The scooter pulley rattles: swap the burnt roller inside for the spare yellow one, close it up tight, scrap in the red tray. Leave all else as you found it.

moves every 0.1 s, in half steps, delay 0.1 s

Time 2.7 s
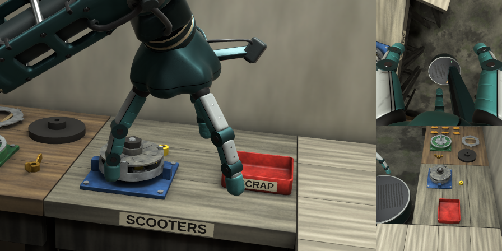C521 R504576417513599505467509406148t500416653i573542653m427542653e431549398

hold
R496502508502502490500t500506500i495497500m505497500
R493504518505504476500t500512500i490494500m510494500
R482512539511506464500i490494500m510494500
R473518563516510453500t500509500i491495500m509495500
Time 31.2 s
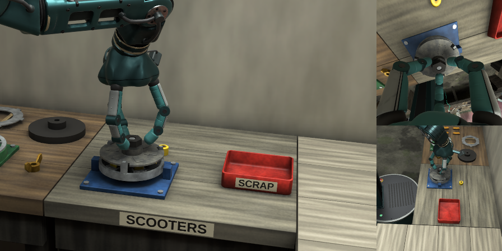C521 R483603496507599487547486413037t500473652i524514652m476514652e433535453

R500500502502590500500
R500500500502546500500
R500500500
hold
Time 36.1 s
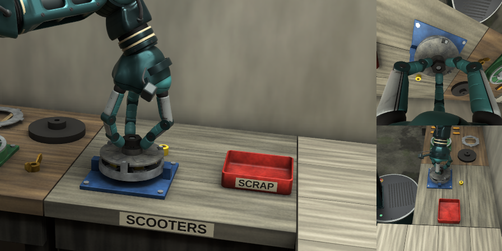C521 R483603496488599506411487543031t500475651i521512652m479512652e425540455

R500500500498618500500t500499500i502501500m498501500
R500500500500618500500t500498501m498501501
R498500500500618500500i502501501m498501501
R498498500500618500500
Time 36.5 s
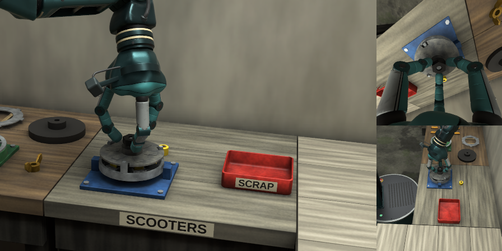C521 R483603496497599512475487596034t500474652i522513652m478513652e431532462

R500498500500618500500t500499500
R500498500500618500500m499501500
R500498500500618502500
R500500500500616502500m499501501
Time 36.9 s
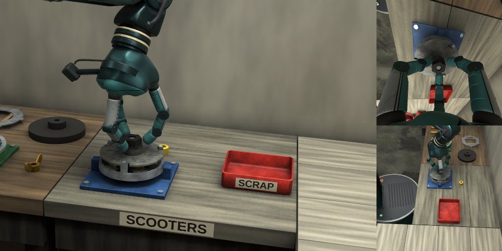C521 R483603496508599510557487581037t500473652i523513653m477513652e439522465

R500500500500618500500
R500500500500618500500
R498500500500618500500
R500500500500618500500
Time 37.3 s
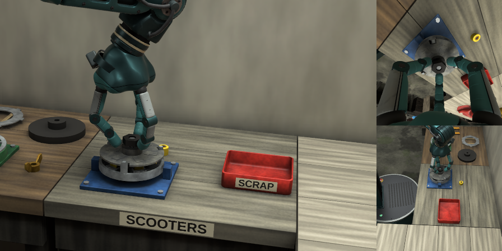C521 R483603496513599501599487509037t500473652i523513653m476514653e442522462

R500500500502618500500
R500500500502618500500
R500500500500618500500
R500500500500618500500
